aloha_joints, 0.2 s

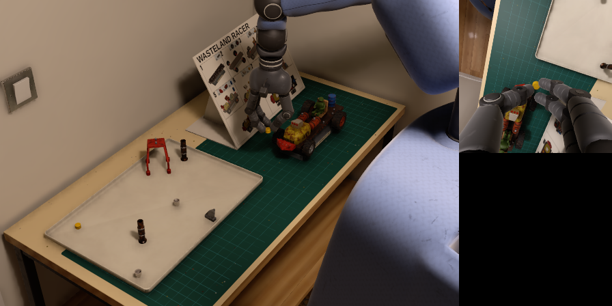R joints 105 45 -117 95 -73 9 108, 804 -353 153, 0 0 -100, 85 52 0, 4, tips 0 -14 177, 15 15 179, -15 9 177. Torso joints 783. Base. Camera -299 648 1151, 63 -50 -59, -62 -78 -1
[1.832, 0.789, -2.035, 1.667, -1.282, 0.153, 1.880, 0.02, 0.000, -0.014, 0.177, 0.015, 0.015, 0.179, -0.015, 0.009, 0.177, 0.783, 0.000, 0.000, 0.000]

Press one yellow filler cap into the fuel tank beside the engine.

[1.841, 0.826, -2.053, 1.593, -1.293, 0.167, 1.769, 0.00, 0.000, -0.010, 0.175, 0.015, 0.009, 0.177, -0.015, 0.010, 0.177, 0.785, 0.000, 0.000, 0.000]
